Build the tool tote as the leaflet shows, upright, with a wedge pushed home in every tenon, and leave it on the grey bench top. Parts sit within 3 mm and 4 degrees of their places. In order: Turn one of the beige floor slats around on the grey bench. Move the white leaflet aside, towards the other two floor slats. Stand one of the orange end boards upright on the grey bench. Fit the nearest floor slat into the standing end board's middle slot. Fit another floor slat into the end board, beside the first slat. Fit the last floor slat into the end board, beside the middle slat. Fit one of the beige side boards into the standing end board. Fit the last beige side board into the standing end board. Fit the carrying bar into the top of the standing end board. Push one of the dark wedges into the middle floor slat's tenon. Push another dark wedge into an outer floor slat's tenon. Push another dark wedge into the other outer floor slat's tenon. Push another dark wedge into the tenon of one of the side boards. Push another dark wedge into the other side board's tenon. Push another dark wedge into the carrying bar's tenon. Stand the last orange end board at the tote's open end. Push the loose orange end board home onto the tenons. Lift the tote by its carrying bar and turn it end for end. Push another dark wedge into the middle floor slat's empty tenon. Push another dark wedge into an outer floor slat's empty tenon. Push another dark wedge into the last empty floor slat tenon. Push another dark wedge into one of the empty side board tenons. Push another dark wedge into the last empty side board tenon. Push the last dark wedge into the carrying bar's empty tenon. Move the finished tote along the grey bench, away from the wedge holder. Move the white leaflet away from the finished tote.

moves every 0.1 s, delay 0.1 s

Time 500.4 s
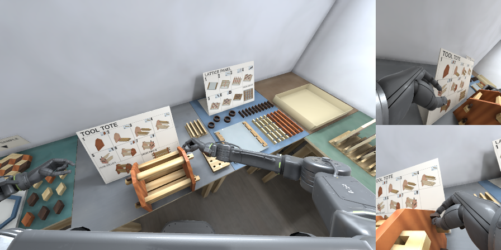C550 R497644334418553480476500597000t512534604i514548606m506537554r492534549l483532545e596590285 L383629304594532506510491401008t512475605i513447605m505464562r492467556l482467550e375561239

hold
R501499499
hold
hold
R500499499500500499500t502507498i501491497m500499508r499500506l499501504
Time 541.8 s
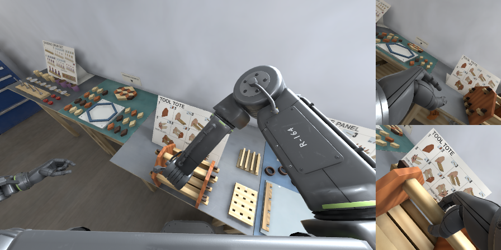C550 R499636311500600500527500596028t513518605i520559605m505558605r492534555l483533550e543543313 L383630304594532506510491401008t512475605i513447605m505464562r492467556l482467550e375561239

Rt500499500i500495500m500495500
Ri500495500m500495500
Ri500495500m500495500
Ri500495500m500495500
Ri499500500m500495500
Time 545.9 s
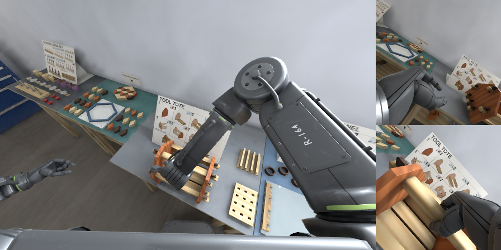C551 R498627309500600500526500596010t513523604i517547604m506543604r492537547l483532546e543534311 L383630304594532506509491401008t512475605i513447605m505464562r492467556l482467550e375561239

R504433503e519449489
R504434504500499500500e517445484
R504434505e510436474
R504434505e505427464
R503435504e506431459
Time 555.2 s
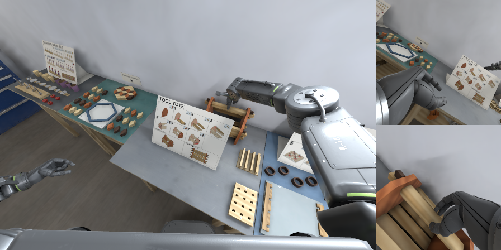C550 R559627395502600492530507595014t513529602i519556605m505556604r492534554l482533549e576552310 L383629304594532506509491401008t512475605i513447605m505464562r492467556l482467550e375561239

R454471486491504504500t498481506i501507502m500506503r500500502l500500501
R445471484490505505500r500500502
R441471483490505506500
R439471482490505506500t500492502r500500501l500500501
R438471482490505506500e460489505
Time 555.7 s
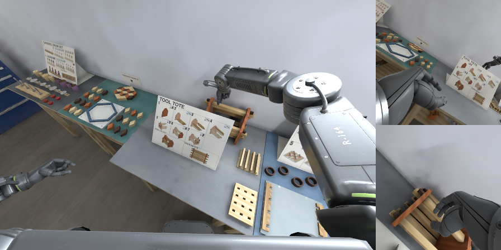C550 R538615389494598480536520591020t512523604i520556605m505556605r492534555l482533549e568545312 L383630304594532506510491401008t512475605i513447605m505464562r492467556l482467550e375561239

R438472481489505506500
R439474481490505506500
R449486481492504505500
R463500482495503504500
R480508486
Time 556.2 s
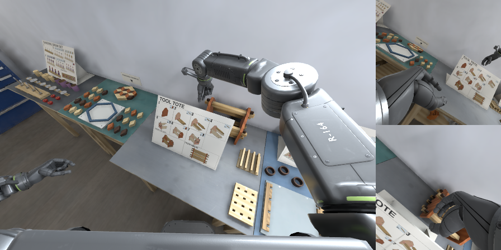C550 R515605382486594469539534586021t513522604i520556605m505556605r492534556l482533550e555542313 L383629304594532506509491401008t512475605i513447605m505464562r492467556l482467550e375561239

hold
R498503496499500501500
R500500498
hold
hold
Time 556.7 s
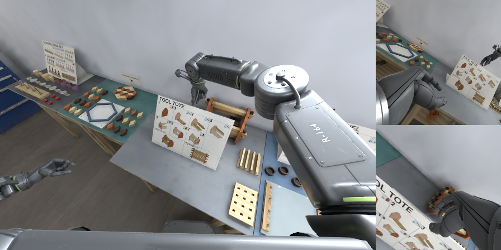C550 R509607379484593467540537584021t513522604i520556605m505556605r492534556l482533550e552543313 L383629304594532506510491401008t512475605i513447605m505464562r492467556l482467550e375561239

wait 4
R502500498
hold
R502500498
hold
hold
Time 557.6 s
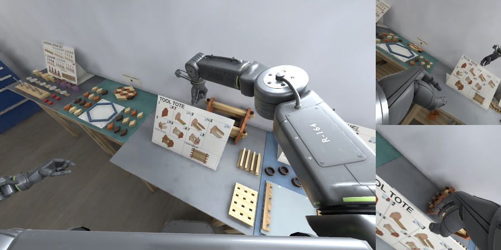C550 R510607379484593467540537584021t513522604i520556605m505556605r492534556l482533550e553543313 L383629304594532506510491401008t512475605i513447605m505464562r492467556l482467550e375561239

R500508495
R498517492
R497523490
R498522491
R499515493
hold
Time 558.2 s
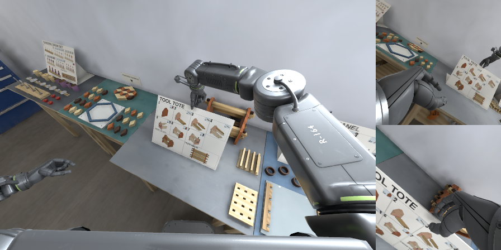C550 R509614377484593467540537584021t513522604i520556605m505556605r492534556l482533550e554546313 L383629304594532506510491401008t512475605i513447605m505464562r492467556l482467550e375561239

hold
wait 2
Rt500502500i500499500m500498500
Rt500505500i500496500m500496500
hold
Rt500504500i500496500m500496500
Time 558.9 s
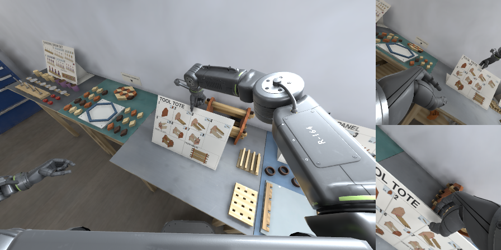C550 R508616376484593467540537584016t513525604i520554605m505554605r492534556l482533550e554547313 L383629304594532506510491401008t512475605i513447605m505464562r492467556l482467550e375561239

Rt500503500i500496500m500496500
Rt500503500i500496500m500496500
Rt500503500i500496500m500496500
Rt500503500i500496500m500496500
Rt500504500i500496500m500496500
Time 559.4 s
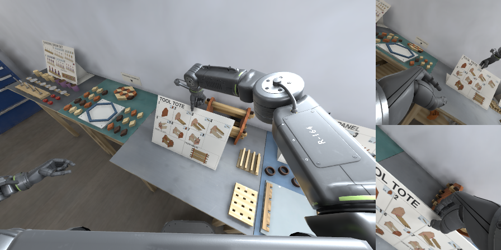C550 R508616376484593467540537584007t513529604i520549605m505548605r492534556l482533550e554547313 L383629304594532506510491401008t512475605i513447605m505464562r492467556l482467550e375561239

Rt500499500i500495500m500496500
Ri500495500m500496500
Rt500505498i499499499m500499499
Rt501513495i499497497m500496497r500500498l500501498
Rt502520492i498494496m499494495l501500498
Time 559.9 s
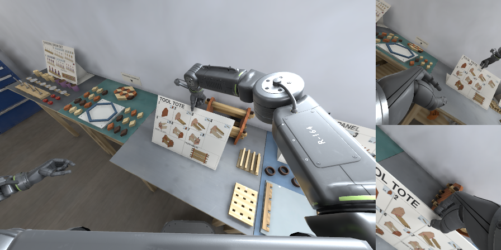C550 R508616376484593467540537584001t513529604i520543605m505543605r492534556l482533550e554547313 L383629304594532506510491401008t512475605i513447605m505464562r492467556l482467550e375561239

Rt502520493i498493497m499493496r500500497l501500498
Rt502517494i498492497m499492496l501500498
Ri498491496r500500498
Rt502516493m500491495r500500498l500500498
Rr500500498l500500498
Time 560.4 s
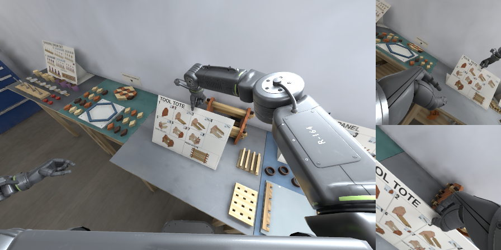C550 R508616376484593467540537584000t513533604i519544605m505544604r492533552l483533547e554547313 L383629304594532506510491401008t512475605i513447605m505464562r492467556l482467550e375561239

hold
Rr500500498l500500498
Rl501499501
Rl501499501
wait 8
R498495492e499492500
R495491486e504488500
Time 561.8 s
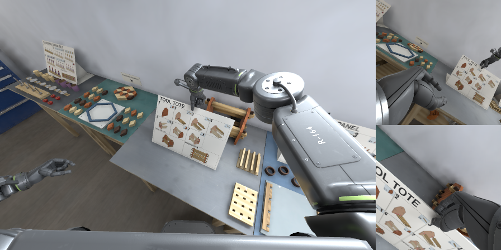C550 R508616376484593467540537584000t513533604i519544604m507544604r492533550l483532545e554547313 L383629304594532506510491401008t512475605i513447605m505464562r492467556l482467550e375561239

R492487480e506484500
R492485477
R491485477
R491485477
R491485477
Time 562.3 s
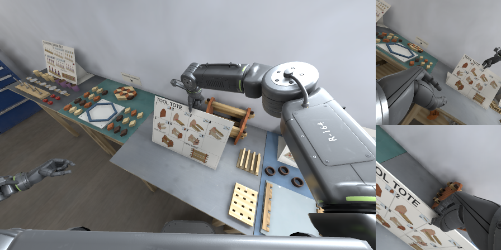C550 R505612370484593467540537584000t513533604i519544604m507544604r492533550l483532545e557541313 L383629304594532506509491401008t512475605i513447605m505464562r492467556l482467550e375561239

R491485477
R491486476
R490487475
R488490472
R486492469500501500500e498488498
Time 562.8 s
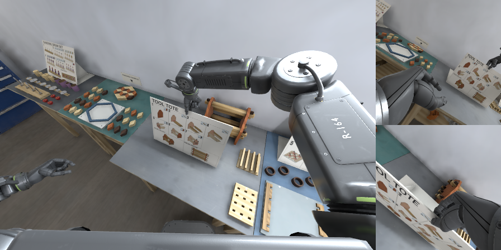C551 R501607361484593467540537584000t513533604i519544604m507544604r492533550l483532545e560535312 L383629304594532506509491401008t512475605i513447605m505464562r492467556l482467550e375561239

R485496466e496488498
R484497465
R484498465499501500500
R486498468
R491499477
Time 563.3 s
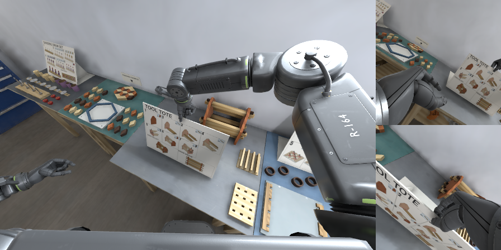C550 R495605348484593468541536584000t513533604i519544604m507543604r492533550l483532545e559531312 L383630304594532506510491401008t512475605i513447605m505464562r492467556l482467550e375561239

R496499487
hold
hold
hold
hold
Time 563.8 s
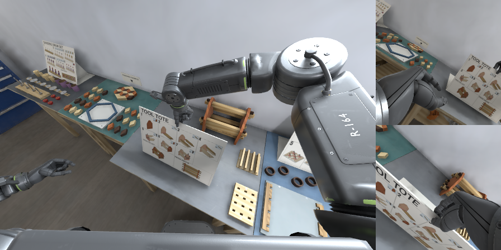C550 R492605342483593467541537583000t513533604i519544604m507543604r492533550l483532545e558530312 L383630304594532506510491401008t512475605i513447605m505464562r492467556l482467550e375561239

hold
hold
hold
R500498498
hold
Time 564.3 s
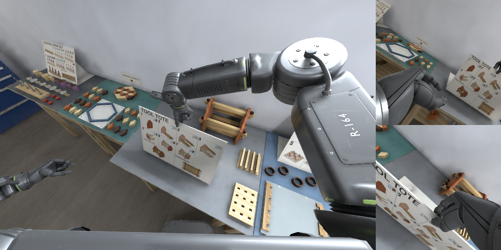C550 R492605342484593467541537583000t513533604i519544604m507543604r492533550l483532545e558530312 L383630304594532506510491401008t512475605i513447605m505464562r492467556l482467550e375561239

hold
hold
R503502503
R506504506500499500500
R507507508
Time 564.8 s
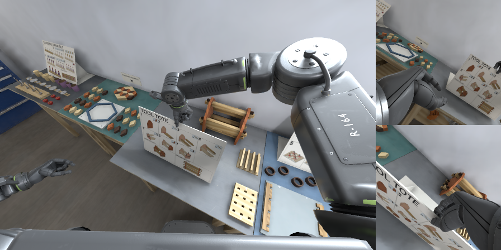C550 R492606343484593467541537583000t513533604i519544604m507543604r492533550l483532545e558531312 L383630304594532506510491401008t512475605i513447605m505464562r492467556l482467550e375561239

R507507508
R505507506
R504507504
R505506506
R507507510
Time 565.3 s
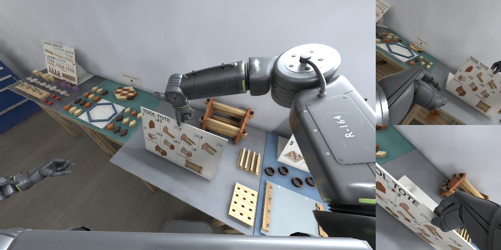C550 R494609346484593467540537584000t513533604i519543604m507543604r492533550l483532545e558533312 L383630304594532506510491401008t512475605i513447605m505464562r492467556l482467550e375561239

R509508514
R511510517
R511511518e498509501
R511512517
R510512516
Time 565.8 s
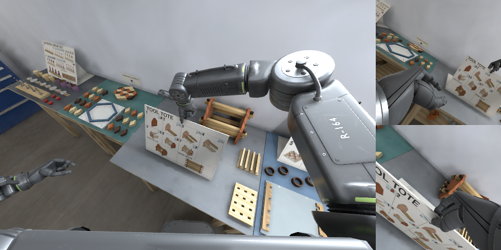C550 R497611352484593467540537584000t513533604i519543604m506543603r492533550l483532545e558536313 L383630304594532506510491401008t512475605i513447605m505464562r492467556l482467550e375561239

R509512514
R508512512
R508511509
R505509505
R503505502
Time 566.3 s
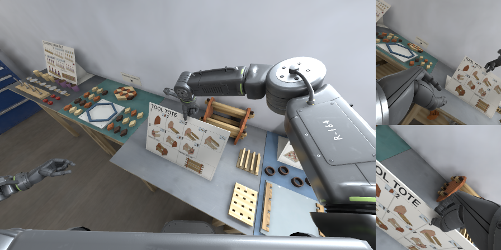C550 R500615359484593467540537584000t513533604i519543604m507543604r492533550l483532545e558539313 L383629304594532506510491401008t512475605i513447605m505464562r492467556l482467550e375561239

hold
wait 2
R501501498t501509497i499496498m499496498
Rt499500500i500499500m500499500
Rt500499500i500501500m500501500
Rt500498500i500501500m500502500
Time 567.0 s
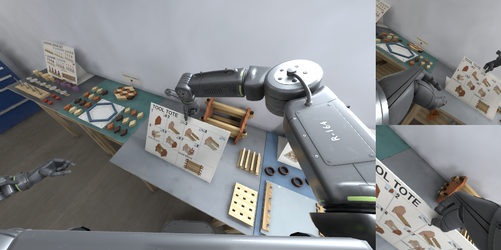C550 R501616360484593467540537584001t513531604i519545605m507544604r492533550l483532545e558540313 L383629304594532506510491401008t512475605i513447605m505464562r492467556l482467550e375561239

Rt500498500i500502500
Rt500498500i500503500m500503500
Rt500492500i500509500m500510500r500500502l500500501
Rt500491501i500511501m500512501r500500503
Rt500492500m499510501l500501503
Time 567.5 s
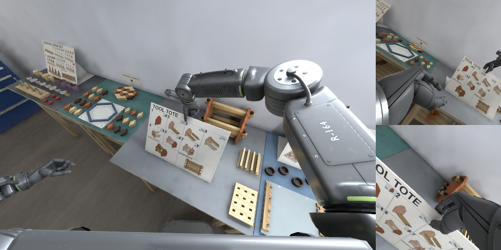C550 R501616360484593467540537584012t513526604i519551605m507551604r492533551l483532546e558540313 L383629304594532506510491401008t512475605i513447605m505464562r492467556l482467550e375561239

Ri500505501l500500503
Rt500498500r500500502
hold
Rr500500502l500500501
Ri500501500
hold
Rr500501501
hold
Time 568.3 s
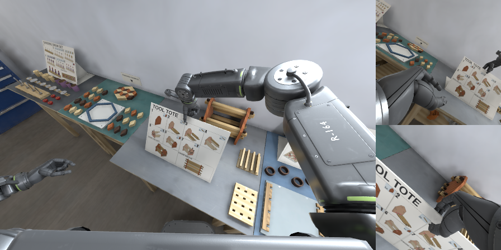C550 R501616360484593467540537584026t513520605i519559606m506559605r492534555l482532550e558540313 L383629304594532506510491401008t512475605i513447605m505464562r492467556l482467550e375561239

hold
R502491502
R504482505
R506474508
R506471509
R507469509e500486498
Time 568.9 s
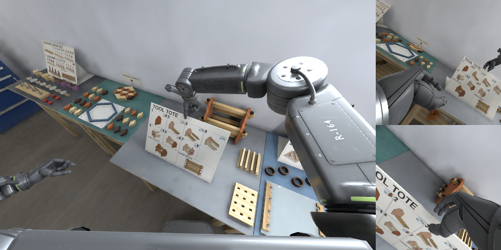C550 R502610362484593467540537584026t513520605i519559606m506559605r492534555l482532550e559538313 L383629304594532506510491401008t512475605i513447605m505464562r492467556l482467550e375561239

R507469509e499485498
R506470509
R506472508
R504481505
R503489502
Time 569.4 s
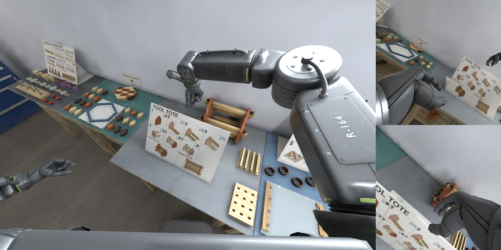C550 R504599366484593467540537584026t513520605i519559606m506559605r492534555l482532550e559533312 L383630304594532506510491401008t512475605i513447605m505464562r492467556l482467550e375561239

hold
hold
hold
hold
hold
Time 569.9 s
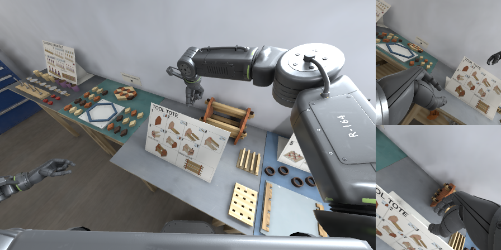C550 R504598367484593467540537584026t513520605i519559606m506559605r492534555l482532550e559532312 L383630304594532506510491401008t512475605i513447605m505464562r492467556l482467550e375561239

hold
hold
hold
hold
hold
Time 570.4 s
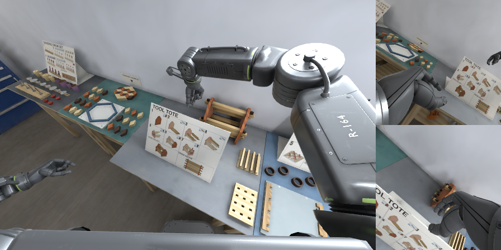C550 R504598367484593467540537584026t513520605i519559606m506559605r492534555l482532550e559532312 L383630304594532506510491401008t512475605i513447605m505464562r492467556l482467550e375561239

done
